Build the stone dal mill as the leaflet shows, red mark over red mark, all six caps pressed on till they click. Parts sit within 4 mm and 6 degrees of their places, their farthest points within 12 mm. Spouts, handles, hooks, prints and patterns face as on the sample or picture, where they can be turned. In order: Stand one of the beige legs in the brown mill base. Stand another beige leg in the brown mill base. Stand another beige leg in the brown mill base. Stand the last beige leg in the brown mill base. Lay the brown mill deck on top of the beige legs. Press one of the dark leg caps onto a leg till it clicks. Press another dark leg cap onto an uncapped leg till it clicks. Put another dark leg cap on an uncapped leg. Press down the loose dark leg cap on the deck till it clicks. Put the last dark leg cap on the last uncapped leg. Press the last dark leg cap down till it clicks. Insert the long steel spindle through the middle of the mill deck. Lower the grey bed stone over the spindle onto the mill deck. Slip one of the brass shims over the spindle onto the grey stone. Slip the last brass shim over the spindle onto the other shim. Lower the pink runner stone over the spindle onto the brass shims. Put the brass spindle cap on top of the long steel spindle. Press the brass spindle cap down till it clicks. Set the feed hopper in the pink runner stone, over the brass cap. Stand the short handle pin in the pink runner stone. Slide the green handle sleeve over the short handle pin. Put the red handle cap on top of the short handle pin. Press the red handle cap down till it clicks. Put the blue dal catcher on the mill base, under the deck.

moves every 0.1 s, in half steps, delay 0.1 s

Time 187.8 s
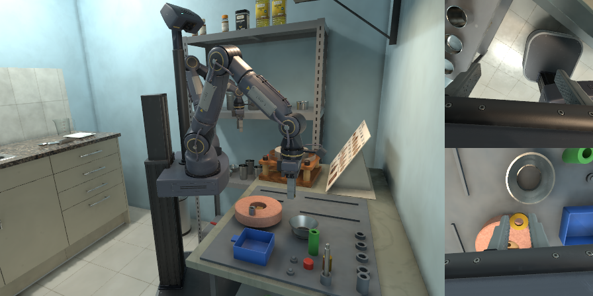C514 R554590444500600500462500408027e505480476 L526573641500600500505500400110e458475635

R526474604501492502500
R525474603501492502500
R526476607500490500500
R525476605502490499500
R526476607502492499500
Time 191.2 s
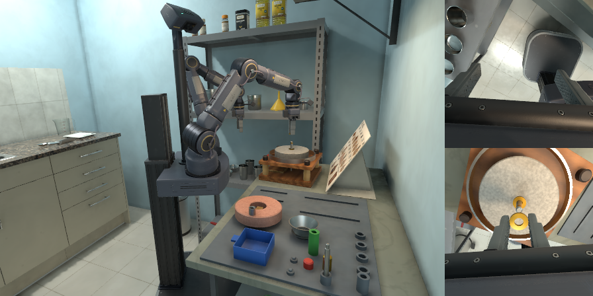C514 R588567571500600500498500400027e525487528 L526573642500600500505500400110e458475635

hold
R499510498
R499520498
R499532498502500499500
R499534498
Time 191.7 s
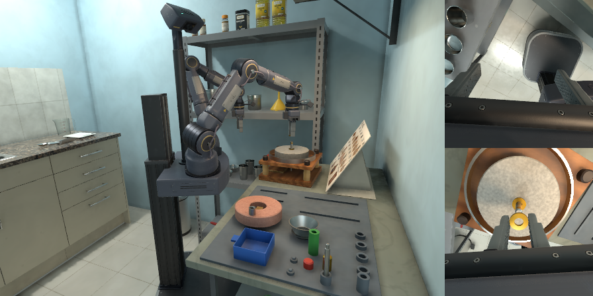C514 R588570571500600500498500400027e526488529 L526573642500600500505500400110e458475635

R499528498
R499520498
R498514497
R498516497
R499522498
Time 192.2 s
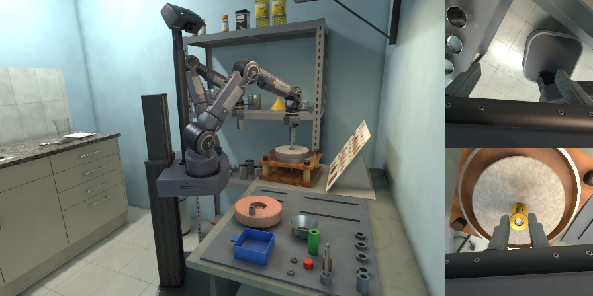C514 R588577571500600500498500400027e527489529 L526573642500600500505500400110e458475635

R499530498
R499532498
R498530497
R498524497
R498516497
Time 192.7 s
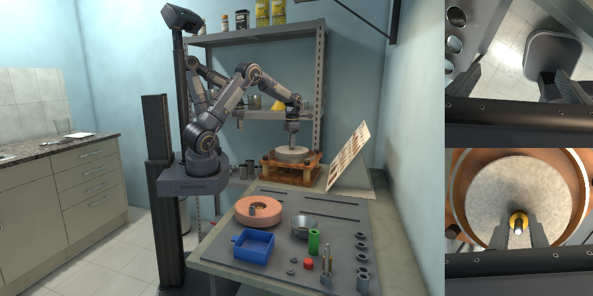C514 R588584571500600500498500400027e529491530 L526573642500600500505500400110e458475635

R499508498
hold
hold
R499498498500500500513 L499494491
L501492483500504500500
R498488497 L505492463500512500500
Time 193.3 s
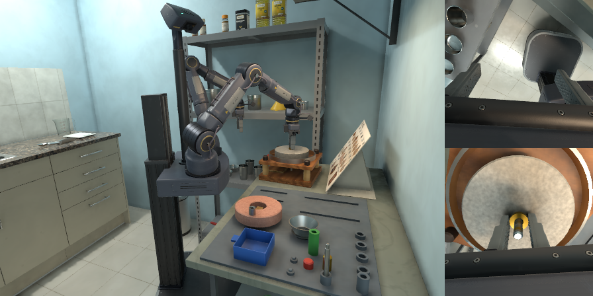C514 R588586571500600500498500400027e530492531 L526573641500600500505500400110e458475635

R496476498 L509498444500518500500
R497452499 L513506423500524500500
R497434495 L514512410500530500500
R491424482500494500500 L515512400500532500500
R482430464500488500540 L513512397500534500500
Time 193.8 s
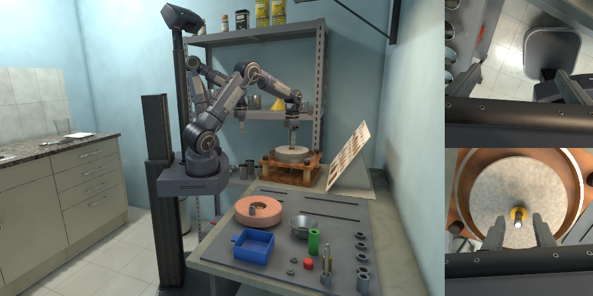C514 R588578570500600500498500400040e527489529 L529573626500600500488500401110e463475637

R466450436500480500540 L513510394499534498500
R457478414500474500540 L510510396497534499500
R451498401500470500540 L507510396498534501500
R449506397500470500528 L506510394500534500500
R447510399500470500500 L505510397499532498500
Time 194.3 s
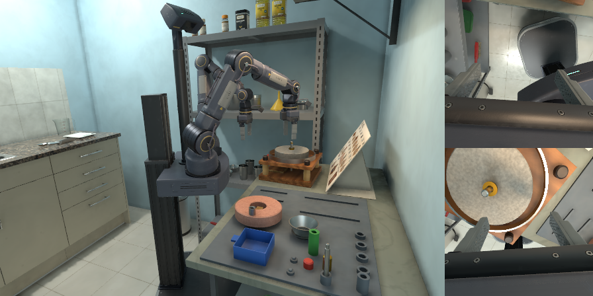C514 R580568554501600501517500401097e518480514 L533576600500600500458500409110e480473637

R446512397498468501500 L503510396497534499500
R446514397498468501500 L502510395498534501500
R449516397498468501500 L500510396500534500500
R450518399500470500500 L499510398499534498500
R450520399500468500500 L496510398499534498500
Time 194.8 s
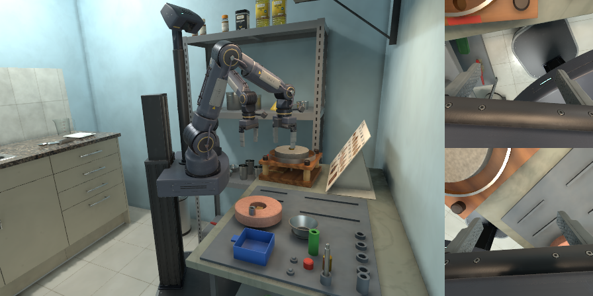C514 R567571527500600501543500410110e505475496 L534579573500600501434500425110e502474627

R448522400498468501500 L497512398500534500500
R449522402498470501500 L498512400498534501500
R449524402498470501500 L498514400498534501500
R448524400500468500500 L496514398499534498500
R449524402500468500500 L495516399499534498500
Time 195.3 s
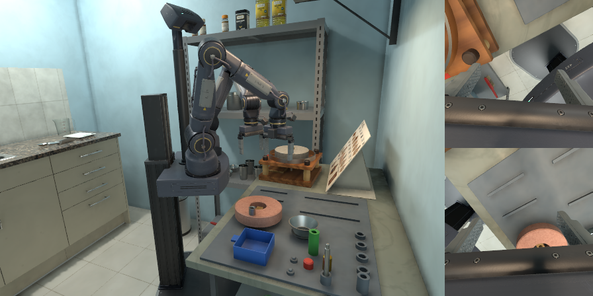C514 R554577501500600500566500425110e492473484 L534582547500600500414500449110e518479609

R449526402500470500500 L495516399499534498500
R451526405497470499500 L497518402498532501500
R450526404497468499500 L497518402498532501500
R450524404498468501500 L498520404499532498500
R449522402500468500500 L497522402499534498500
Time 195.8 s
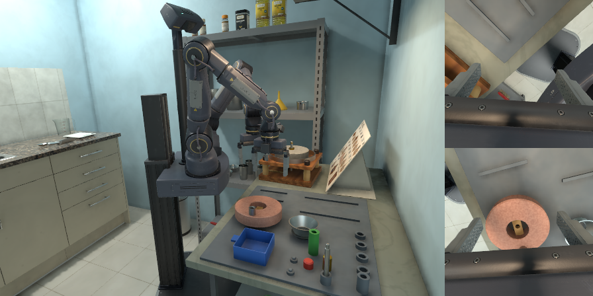C514 R542584476500600500584500446110e483474479 L533587521499600500403500476110e527488587

R450522404499470498500 L497524402497532499500
R451524405497470499500 L498526404498532501500
R454528413498470501500 L500528407499532498500
R459534422498474501500 L501532412499530498500
R470544446500482500500 L501534431499524498500
